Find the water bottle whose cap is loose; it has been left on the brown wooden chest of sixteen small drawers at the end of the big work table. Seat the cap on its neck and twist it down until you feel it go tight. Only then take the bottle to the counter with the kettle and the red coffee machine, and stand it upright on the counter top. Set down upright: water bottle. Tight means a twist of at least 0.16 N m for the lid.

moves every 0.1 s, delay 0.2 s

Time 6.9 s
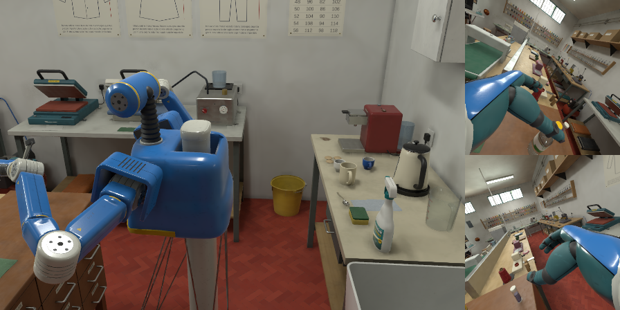C522 R366620685435543437425477562058t515510624i521583625m504584625e456678711 L318639557490529595599497511096t515512623i521394624m504394625e397651454

R485508480508483506500e485509500 L492543496505506501500
R484508478509483506500e484505502 L494544501504505501500
R482507475510483506500 L496544507503504501500
R480507472510484506500 L497543510503504501500
R478506469511485506500 L498541514502504501500
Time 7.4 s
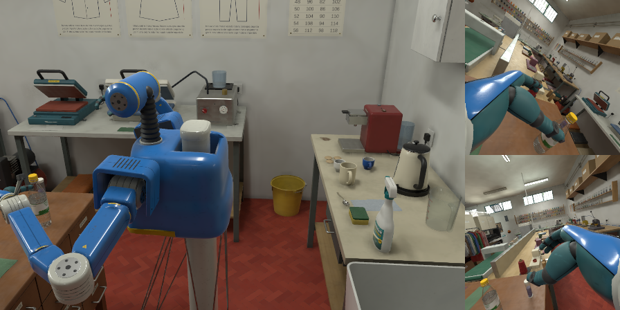C522 R358625674452548426413462532058t515510624i521583625m504584625e448682711 L314661557498521598600499503096t515512623i521394624m504394625e401667456

R477506466513485507500 L499541515502503501500
R476506463514486507500 L500535516502502501500
R474506460514487506500 L501530515
R473505458515489506500 L501522512501501500500
R473505455516490506500e471460515 L501516509500501500500
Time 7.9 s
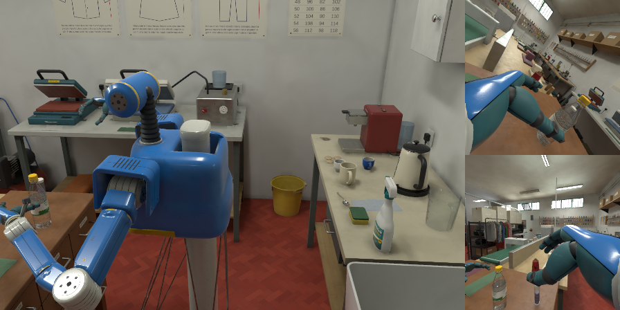C522 R347629658463559428414450503058t515510624i521583625m504584625e434676717 L314678564502518598600500498096t515512623i521394624m504394625e399682462

R472505451517490506500e469448515 L501509505
R472505449517491505500
R475504453516494505500
R480503461514496504500
R483502467512497503500e465460495
